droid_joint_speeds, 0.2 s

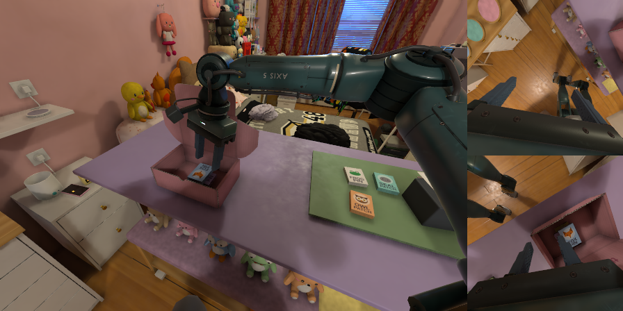R joints 109 21 -99 87 -69 80 -64, 485 -29 167, 2 16 -99, 79 60 12, 50. L joints -13 124 29 91 125 -101 17, 391 408 311, 0 0 -100, 0 -100 0, 110. Torso joints 400. Base. Head -12 36. Camera 115 -18 444, 79 -17 -59, -21 -98 0

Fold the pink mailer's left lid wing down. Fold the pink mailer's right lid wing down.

[0.29, 0.46, 0.00, 0.77, 0.20, -0.24, 0.75, 0.55, -0.01, 0.01, 0.00, -0.02, 0.01, -0.01, -0.01, 0.00, -0.005, 0.000, 0.000, 0.00, 0.00, 0.00]
